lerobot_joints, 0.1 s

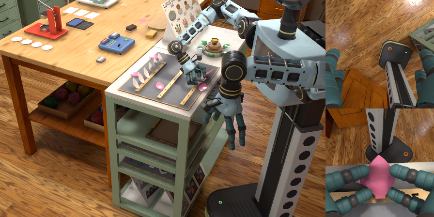R joints 12 92 -45 107 -59 86 137, 224 -347 900, -54 50 -68, 68 74 1, 23, tips 19 -20 108, 19 19 108, -19 18 108, -19 -18 107. L joints -15 128 25 99 -53 90 -53, 431 349 1190, 0 0 -100, 24 -97 0, 112, tips 19 66 131, 19 -66 131, -19 -66 131, -19 66 131. Torso joints 737. Base. Camera 855 1163 1918, -22 -78 -59, -97 25 3
{"right_j1.pos": 11.6, "right_j2.pos": 92.0, "right_j3.pos": -45.4, "right_j4.pos": 107.0, "right_j5.pos": -58.8, "right_j6.pos": 85.5, "right_j7.pos": 137.2, "right_grip.pos": 21, "right_thumb_x.pos": 18.6, "right_thumb_y.pos": -19.7, "right_thumb_z.pos": 108.1, "right_index_x.pos": 18.6, "right_index_y.pos": 19.4, "right_index_z.pos": 108.4, "right_middle_x.pos": -18.6, "right_middle_y.pos": 18.0, "right_middle_z.pos": 108.0, "right_ring_x.pos": -18.6, "right_ring_y.pos": -17.6, "right_ring_z.pos": 107.3, "left_j1.pos": -14.5, "left_j2.pos": 127.7, "left_j3.pos": 25.5, "left_j4.pos": 99.0, "left_j5.pos": -52.9, "left_j6.pos": 90.4, "left_j7.pos": -53.3, "left_grip.pos": 100, "left_thumb_x.pos": 18.6, "left_thumb_y.pos": 66.1, "left_thumb_z.pos": 131.0, "left_index_x.pos": 18.6, "left_index_y.pos": -66.1, "left_index_z.pos": 131.0, "left_middle_x.pos": -18.6, "left_middle_y.pos": -66.1, "left_middle_z.pos": 131.0, "left_ring_x.pos": -18.6, "left_ring_y.pos": 66.1, "left_ring_z.pos": 131.0, "t1.pos": 737.5, "forward.pos": 0.0, "left.pos": 0.0, "turn_left.pos": 0.0}

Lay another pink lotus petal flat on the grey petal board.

{"right_j1.pos": 11.5, "right_j2.pos": 91.6, "right_j3.pos": -45.4, "right_j4.pos": 106.8, "right_j5.pos": -59.1, "right_j6.pos": 85.5, "right_j7.pos": 137.3, "right_grip.pos": 7, "right_thumb_x.pos": 18.6, "right_thumb_y.pos": -18.4, "right_thumb_z.pos": 107.2, "right_index_x.pos": 18.6, "right_index_y.pos": 15.5, "right_index_z.pos": 106.4, "right_middle_x.pos": -18.6, "right_middle_y.pos": 15.3, "right_middle_z.pos": 106.8, "right_ring_x.pos": -18.6, "right_ring_y.pos": -15.7, "right_ring_z.pos": 106.8, "left_j1.pos": -14.5, "left_j2.pos": 127.8, "left_j3.pos": 25.5, "left_j4.pos": 99.0, "left_j5.pos": -52.9, "left_j6.pos": 90.4, "left_j7.pos": -53.3, "left_grip.pos": 100, "left_thumb_x.pos": 18.6, "left_thumb_y.pos": 66.1, "left_thumb_z.pos": 131.0, "left_index_x.pos": 18.6, "left_index_y.pos": -66.1, "left_index_z.pos": 131.0, "left_middle_x.pos": -18.6, "left_middle_y.pos": -66.1, "left_middle_z.pos": 131.0, "left_ring_x.pos": -18.6, "left_ring_y.pos": 66.1, "left_ring_z.pos": 131.0, "t1.pos": 737.5, "forward.pos": -0.2, "left.pos": -0.1, "turn_left.pos": 0.0}
